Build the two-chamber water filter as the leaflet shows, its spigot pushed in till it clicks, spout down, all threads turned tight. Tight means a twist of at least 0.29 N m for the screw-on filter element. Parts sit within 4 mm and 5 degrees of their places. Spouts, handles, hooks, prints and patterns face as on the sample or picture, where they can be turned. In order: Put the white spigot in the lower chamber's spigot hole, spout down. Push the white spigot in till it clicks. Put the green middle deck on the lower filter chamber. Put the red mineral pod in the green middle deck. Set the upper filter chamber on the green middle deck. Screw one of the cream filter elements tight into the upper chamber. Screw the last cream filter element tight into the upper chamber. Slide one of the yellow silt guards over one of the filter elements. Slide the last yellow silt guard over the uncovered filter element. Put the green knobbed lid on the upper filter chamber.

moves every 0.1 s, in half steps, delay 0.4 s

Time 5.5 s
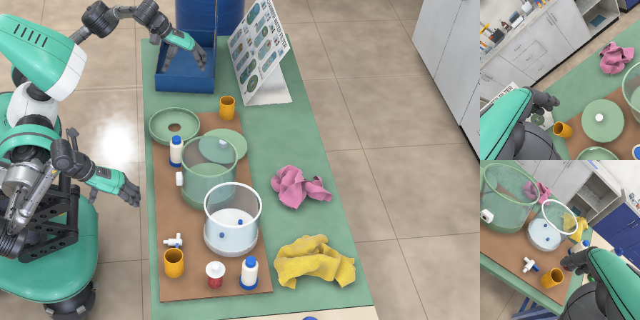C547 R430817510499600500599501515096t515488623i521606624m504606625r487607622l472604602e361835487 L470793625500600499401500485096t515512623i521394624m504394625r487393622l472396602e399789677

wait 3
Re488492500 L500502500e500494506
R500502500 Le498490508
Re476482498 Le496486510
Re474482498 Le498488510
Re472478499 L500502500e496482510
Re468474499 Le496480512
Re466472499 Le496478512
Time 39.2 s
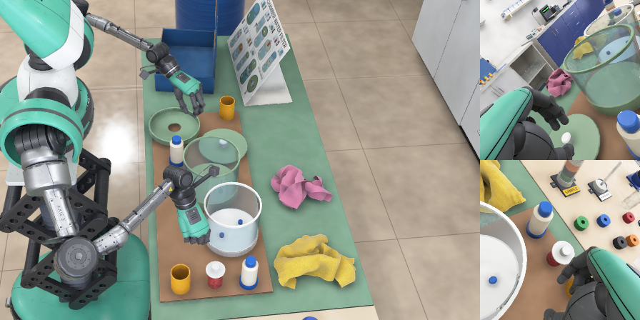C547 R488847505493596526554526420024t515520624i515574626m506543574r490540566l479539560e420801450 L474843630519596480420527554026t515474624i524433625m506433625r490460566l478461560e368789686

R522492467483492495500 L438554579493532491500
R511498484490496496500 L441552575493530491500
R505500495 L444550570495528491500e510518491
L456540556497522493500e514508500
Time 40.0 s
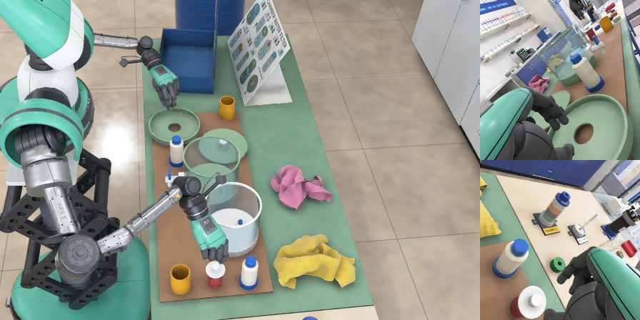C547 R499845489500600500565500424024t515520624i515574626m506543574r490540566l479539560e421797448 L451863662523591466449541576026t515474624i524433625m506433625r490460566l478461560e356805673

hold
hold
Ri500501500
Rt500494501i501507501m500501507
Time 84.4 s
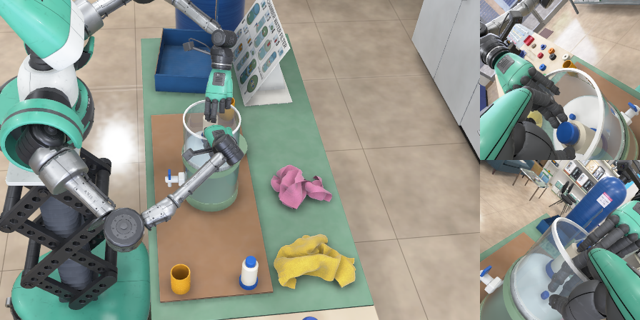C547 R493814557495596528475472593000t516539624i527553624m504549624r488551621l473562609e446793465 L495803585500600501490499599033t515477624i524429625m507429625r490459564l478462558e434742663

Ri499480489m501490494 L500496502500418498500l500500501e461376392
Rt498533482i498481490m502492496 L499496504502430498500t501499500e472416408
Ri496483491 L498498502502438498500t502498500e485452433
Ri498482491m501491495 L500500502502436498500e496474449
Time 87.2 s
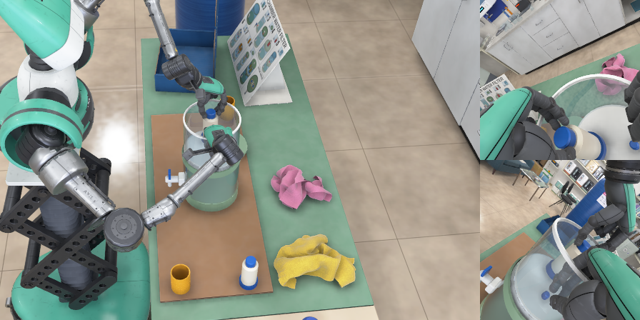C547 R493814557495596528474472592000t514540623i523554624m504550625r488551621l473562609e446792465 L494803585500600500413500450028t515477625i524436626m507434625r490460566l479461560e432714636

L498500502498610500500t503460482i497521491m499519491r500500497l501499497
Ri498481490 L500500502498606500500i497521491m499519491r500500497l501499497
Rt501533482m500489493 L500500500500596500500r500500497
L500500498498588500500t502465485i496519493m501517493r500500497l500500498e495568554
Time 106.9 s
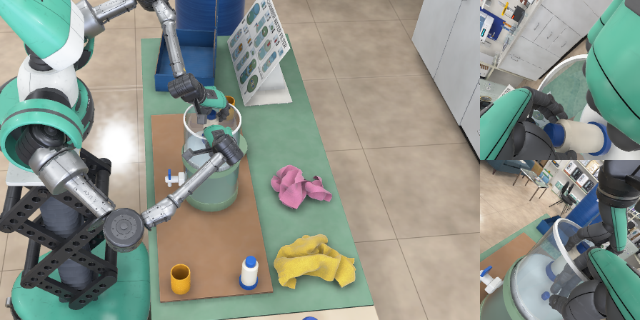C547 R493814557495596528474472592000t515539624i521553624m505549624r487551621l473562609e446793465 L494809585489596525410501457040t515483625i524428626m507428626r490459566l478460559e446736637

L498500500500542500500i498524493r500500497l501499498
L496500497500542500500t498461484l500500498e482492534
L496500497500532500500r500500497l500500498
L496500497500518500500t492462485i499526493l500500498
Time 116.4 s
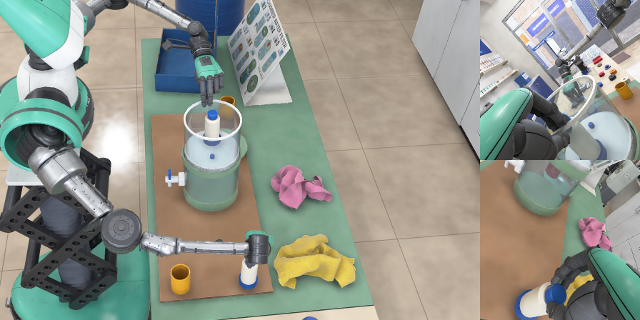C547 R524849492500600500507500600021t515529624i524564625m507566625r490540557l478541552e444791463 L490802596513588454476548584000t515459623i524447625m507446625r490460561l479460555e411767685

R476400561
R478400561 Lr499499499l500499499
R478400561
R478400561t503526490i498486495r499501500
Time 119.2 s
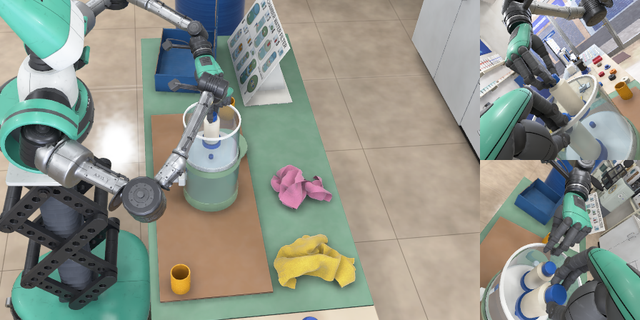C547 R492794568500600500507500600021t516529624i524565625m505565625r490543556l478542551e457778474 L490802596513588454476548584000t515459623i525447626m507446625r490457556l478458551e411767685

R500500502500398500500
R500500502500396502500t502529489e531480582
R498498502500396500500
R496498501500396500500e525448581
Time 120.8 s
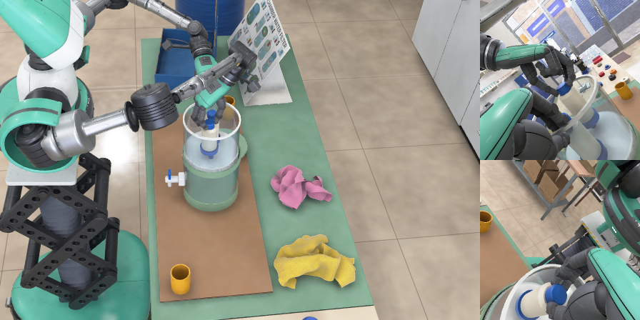C547 R492798567500600500414500450021t515529624i524564625m505565625r490543556l478542551e461742518 L489802596513588454476548584000t515459623i525447626m507446625r490457556l478458551e411767685

L498500500t507464478i493522489
R498502502 L498500500
R498502502
hold
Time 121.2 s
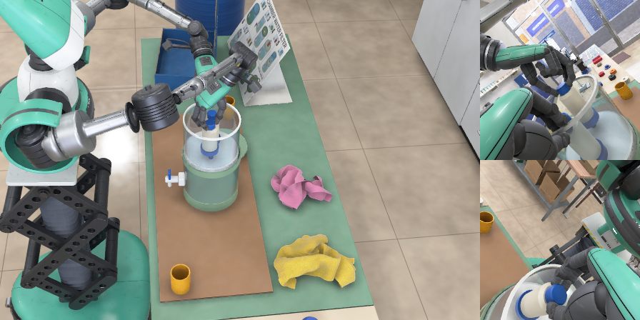C547 R492798567500600500414500449021t515529624i524564625m505565625r490543556l478542551e461742519 L490802596513588454476548584000t515459623i525447626m507446625r490457556l478458551e411767685

hold
R505506493
R510514487
R510520487
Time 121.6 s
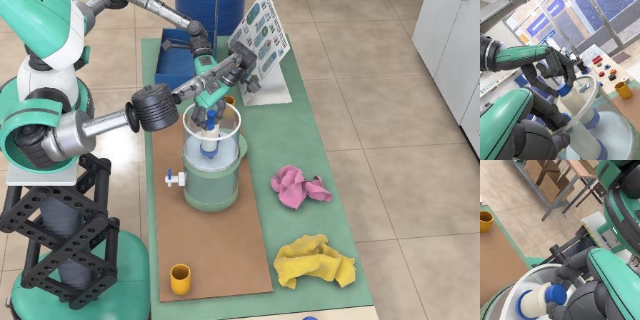C547 R492798567500600500414500449021t515529624i524564625m505565625r490543556l478542551e462742519 L489802596513588454476548584000t515459623i524447626m507446625r490457556l478458551e411767685

R505522493e504504503
R502520498
R500514500
R500508500 L498500500
hold
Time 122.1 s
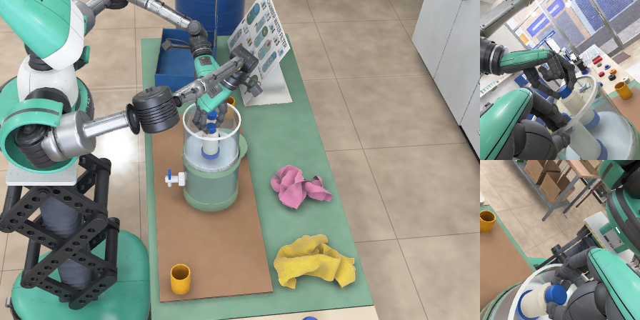C547 R493801565500600500414500449021t515529624i524564625m505565625r490543556l478542551e462744518 L489802596513588454476548584000t515459623i524447626m506446625r490457556l478458551e411767685

Rt502530488m501485494
hold
hold
R500504498498512500500
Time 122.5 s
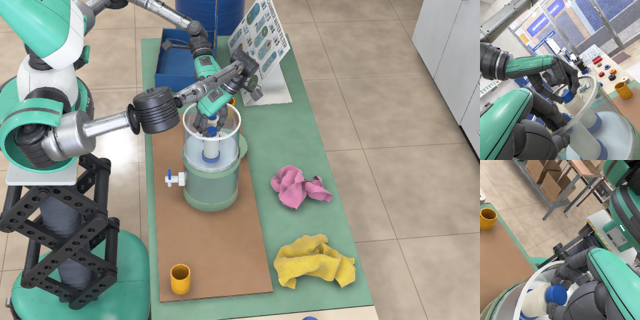C547 R493804565500600500414500450021t515529624i524564625m505565625r490543556l478542551e462744518 L489802596513588454476548584000t515459623i524447626m506446625r490457556l478458551e411766685

R500504498498532500500
R501504496500566500500t503529489i497486495m499486494
R501504496502594500500
R503504496502612502500e509522410
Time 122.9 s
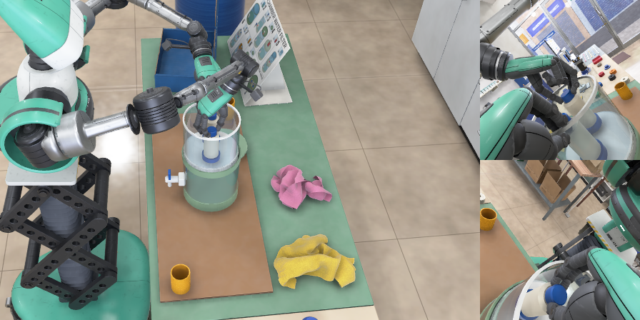C547 R493804565500600500413500450021t514529624i524564625m507565625r490543556l478542551e462744518 L489802596513588454476548584000t515459623i524447626m506446625r490457556l478458551e411766685

R503502496502616502500t508529489m498484494
R505504497502618502500e495530382
R507502497500616500500t508530488i497485495m499483493
R507502497502616500500t508530488m500482493
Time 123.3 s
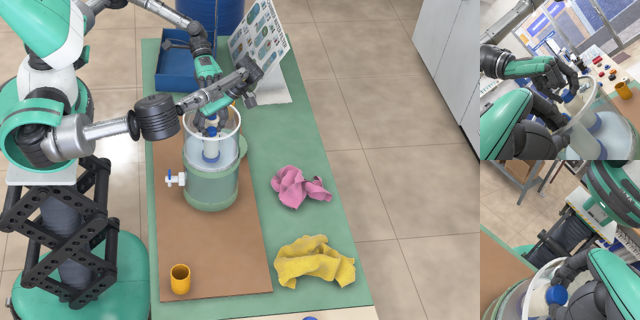C547 R493804565500600500400500496021t511529624i524563625m507567625r490543556l478542551e464747507 L489802596513588454476548584000t515459623i524447626m506446625r490457556l478458551e411767685

R505500497502616500500t507531487i497483494
R505500497502618500500t507531487e452470409
R505500497502616498500e449448431
R502498498502608498500
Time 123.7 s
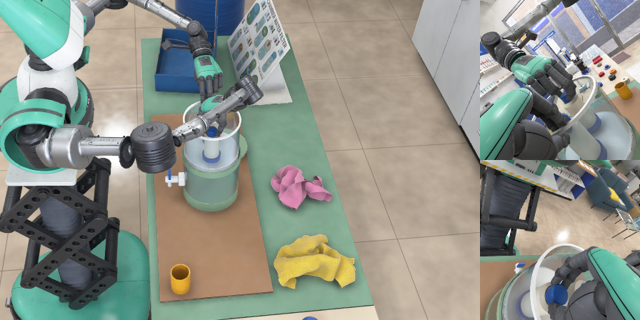C547 R493804565500600499427501569021t513530624i523564625m507567625r490543556l478542551e461749485 L489802596513588454476548584000t515459623i524447626m506446625r490457556l478458551e411767685

R500496500504600501500e452412486 Lt506465480i494523488
R500496502502592500500
R499494504502584500500
R497494506502578498500t505530488i498483494m498483493e443372590
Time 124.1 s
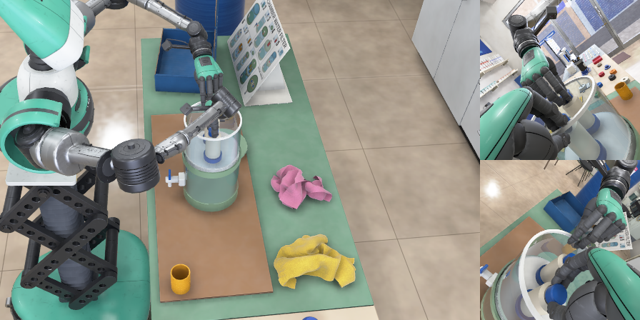C547 R493804565500600499498501600021t515530624i523565625m508567625r490543556l478542551e451740471 L489802596513588454476548584000t516458623i524447626m506446625r490457556l478458551e411767685

R497494506502572500500
R498496502500570500500e449412603
R498496502502570500500e473456568
R500498500502578500500t504528489i497484494m499484493e500490538
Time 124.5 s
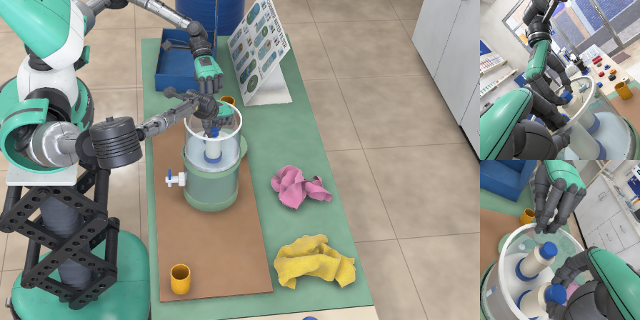C547 R493805565499600500557501582021t516529624i523565625m508566625r490543556l478542551e442718480 L489802596513588454476548584000t515459623i523447626m506446625r490457556l478458551e411767685

R500498500502594502500e529518523
R502498500502608502500e551538525
R502498500502614500500e559546538
R500498500502600500500t502529488e552546539
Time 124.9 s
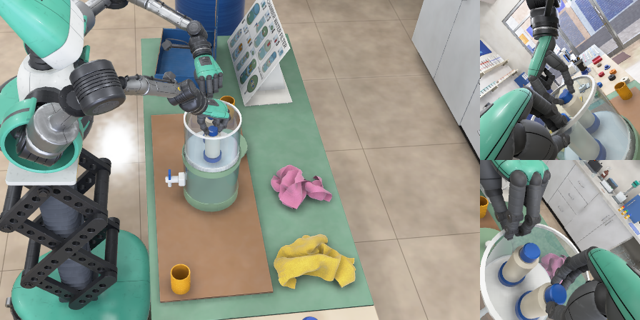C547 R493805565500600500589500545021t516529624i524565625m506566625r490543556l478542551e436707495 L489802596513588454476548584000t515459623i523447626m506446625r490457556l478458551e411767685

R498498500500558500500
R498500498500520502500
Rt502531487
hold
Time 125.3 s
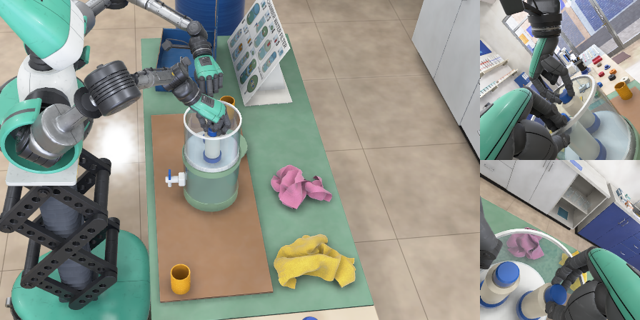C547 R494804565500600500597500474021t517529624i523565625m505565625r490543556l478542551e446715502 L489802596513588454476548584000t515459623i523447626m506446625r490457556l478458551e411767685

Rt502527490i499486495m500487494
Rt501511497i500494498m500494498
R500498500500496500500t500499500i500501500m500501500
R498498500500488500500t500499500
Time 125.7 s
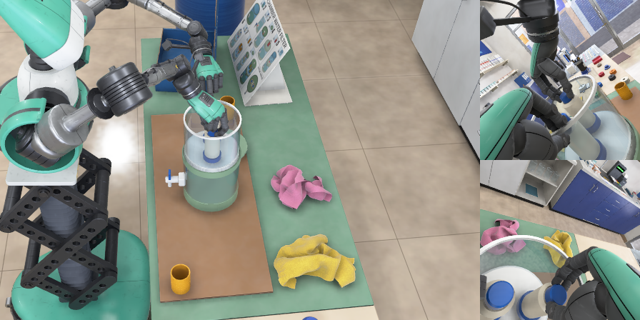C547 R494804565500600500591500459021t516529624i523565625m505565625r490543556l478542551e447716503 L489802596513588454476548584000t515459623i523447626m506446625r490457556l478458551e411767685

R498498498500476500500t500499500i499502500m500502500
R500498498500446498500t499499500i499502500m500502500
R502498498500412498500t499497500i499504500m500504500
R500498498498392498500t499497499i500503500m500503500
R501500496498388498500i500501500m500501500e498554388
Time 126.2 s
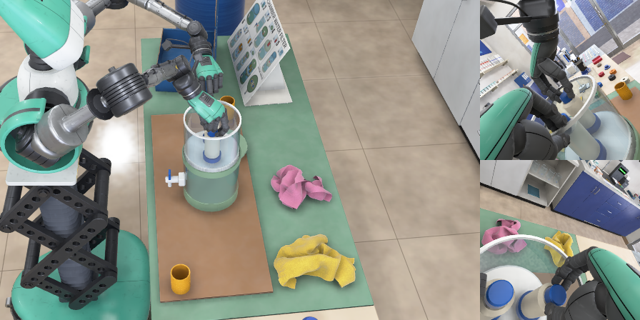C547 R493804565500600500593500464025t517526624i523567625m505567625r490543556l478542551e447716501 L489802596513588454476548584000t515459623i523447626m506446625r490457556l478458551e411767685

R501500496498396498500i501500500r500499502l500499502
R503500496500406498500t499499501i501500500m501500500r500498504l500499503
R502500498500412500500m501501500r500498507l501498506e508568440
R502502498500416500500i501501500l500499504e519596446 Lt506465480i495522489m498522486
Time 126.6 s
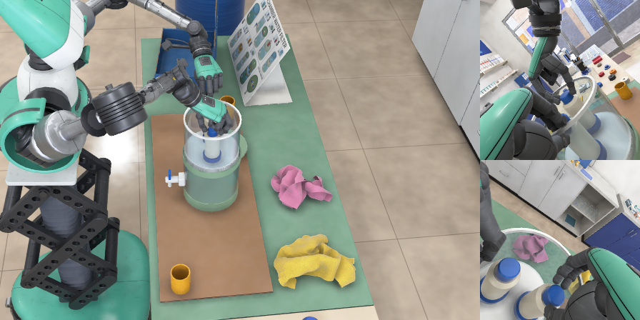C547 R493804565500600499597500523032t516523624i522570625m505570625r490543556l478542551e446722482 L489802596513588454476548584000t515459623i523447626m506446625r490457556l478458551e411767685

R501504496500416500500l500500503e525612459
R501504494500412500500r500500502l500500502e530620481
R501502496500402500500r500500502e535610510
R500504498498394500500
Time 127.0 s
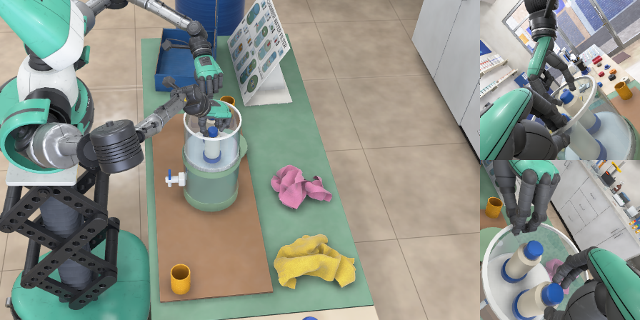C547 R493804565500600499563501578033t516522624i523570625m506570625r490541562l478540555e448736469 L489802596513588454476548584000t515459623i523447626m506446625r490457556l478458551e411766685

R500504500498388500500t499499500l501500501
R500504500500386500500r500499501
R498506500500384500500i500498500e542518592
R498506502498384500500l500499501
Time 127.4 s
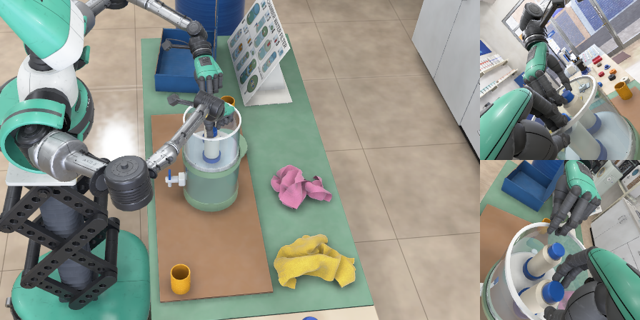C547 R493804565500600500504500600033t516523624i524572625m506571625r490541565l478540558e455757469 L489802596513588454476548584000t515459623i524447626m506446625r490457556l478458551e411767685

R498502502498384500500t499498500e530490612
R498500502498386500500t500499500m500499500
R498498502498386498500e511480605
R495500503498384498500i500501500e500460597
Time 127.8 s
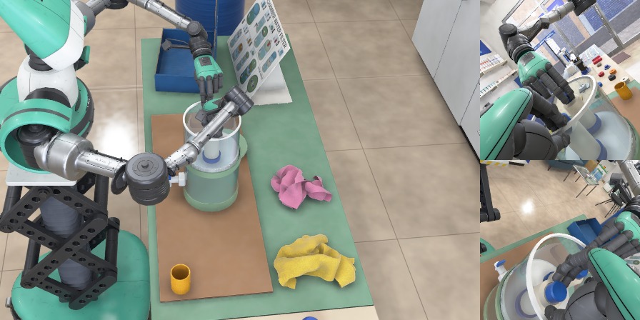C547 R493804565500600501432500573033t515523624i524571625m506572625r490540566l479540559e463762487 L489802596513588454476548584000t515459623i524447626m506446625r490457556l478458551e411767685

R497496504499384496500e489422591 Le500498500
R500496502497402495500e482418574
R502494498496444497500
R500498498498480500500
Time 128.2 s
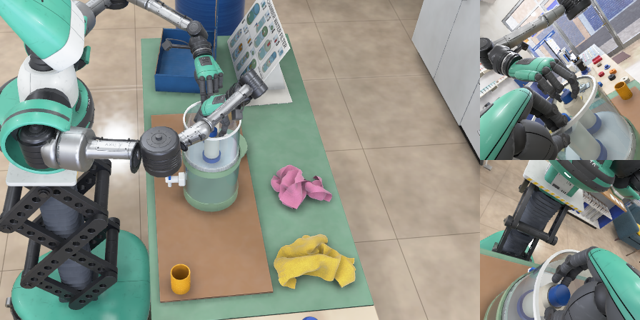C547 R493804565499600501400499502033t515522624i524570625m506571625r490540566l478539559e466758507 L489802596513588454476548584000t515459623i524447626m506446625r490457556l478458551e411767685

hold
hold
Rt500501500
hold
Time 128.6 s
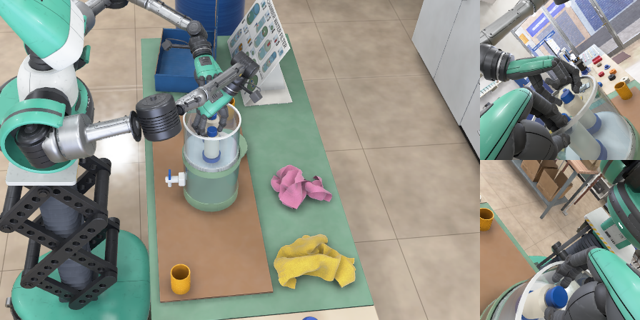C547 R493804565499600500414500450034t515522624i524571625m506571625r490540566l478539559e463748517 L489802596513588454476548584000t515459623i524447626m506446625r490457556l478458551e411766685

R500498500
R502498500
hold
hold
